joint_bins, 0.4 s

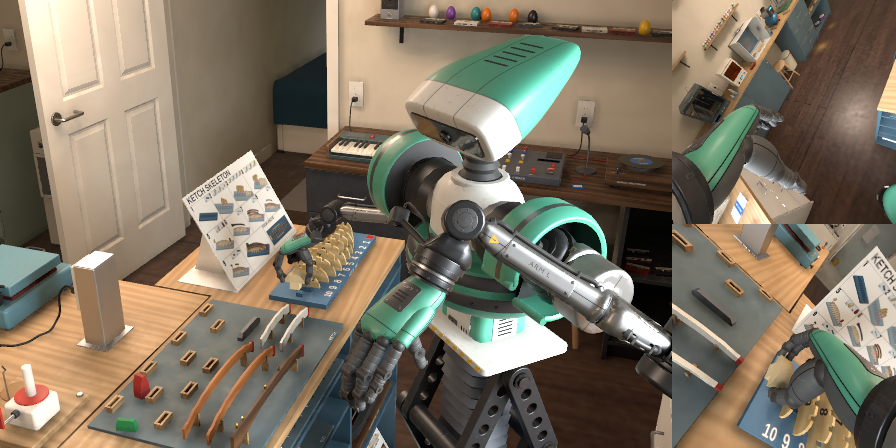R joints -50 17 60 103 57 -50 -11, 105 -643 87, 0 0 -100, 78 -63 0, 50, tips 15 12 124, 24 77 125, 6 77 125, -10 43 56, -22 42 51. L joints 50 88 -15 128 83 -94 46, 370 335 486, -1 0 -100, -99 -16 1, 96, tips 15 12 123, 21 -106 124, 4 -106 125, -12 -107 122, -28 -104 102. Torso joints 443. Base. Camera 772 1052 1074, -38 -82 -42, -91 42 -1

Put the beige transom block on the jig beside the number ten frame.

132 126 130 117 123 133 133 94 128 128 128 128 128 128 128 128 128 128 128 128 128 128 128 128 129 128 128 128 129 128 255 128 128 128 128 128 128 128 128 128 128 128 128 128 128 128 128 128 128 128
